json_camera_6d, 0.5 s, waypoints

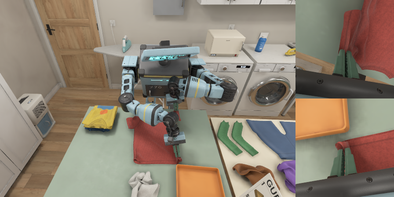R 166 312 932, 20 96 19, -98 18 13, 4. L 194 71 1139, 17 77 61, -98 14 11, 3. Base. Camera 869, -1 -78 -62
{"right": {"position": [0.166, 0.312, 0.932], "rotation": [-0.092, 0.208, -0.974, -0.976, 0.177, 0.131], "gripper": 0.004}, "left": {"position": [0.194, 0.071, 1.139], "rotation": [0.002, 0.623, -0.782, -0.985, 0.137, 0.106], "gripper": 0.003}, "base": [0.000, 0.000, 0.000]}

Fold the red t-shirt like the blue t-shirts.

{"right": {"position": [0.145, 0.312, 0.931], "rotation": [-0.174, 0.224, -0.959, -0.918, 0.316, 0.241], "gripper": 0.006}, "left": {"position": [0.120, 0.071, 1.141], "rotation": [0.002, 0.618, -0.786, -0.944, 0.261, 0.202], "gripper": 0.005}, "base": [0.000, 0.000, 0.000]}
